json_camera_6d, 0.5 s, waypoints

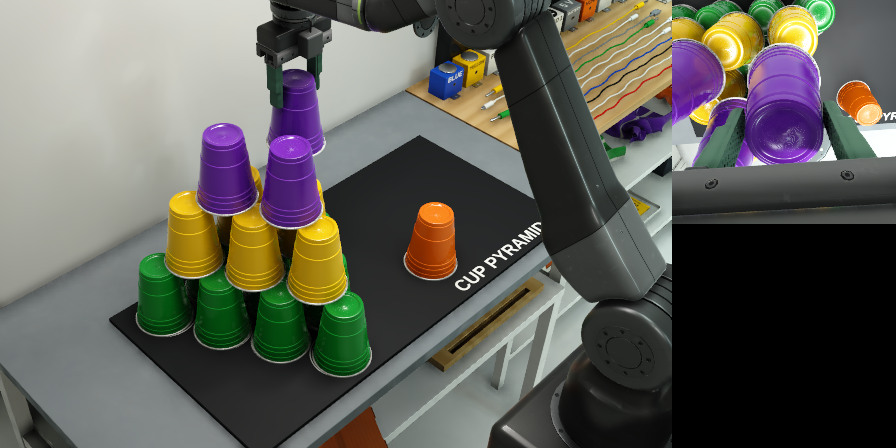R -63 -206 1402, -2 76 65, 71 -45 55, 66. Base. Camera 1143, 2 -76 -65
{"arm": {"position": [-0.063, -0.206, 1.402], "rotation": [-0.704, -0.472, 0.531, 0.710, -0.446, 0.545], "gripper": 0.066}, "base": [0.000, 0.000, 0.000]}

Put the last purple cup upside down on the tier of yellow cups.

{"arm": {"position": [-0.095, -0.174, 1.410], "rotation": [-0.705, -0.471, 0.531, 0.709, -0.443, 0.549], "gripper": 0.064}, "base": [0.000, 0.000, 0.000]}
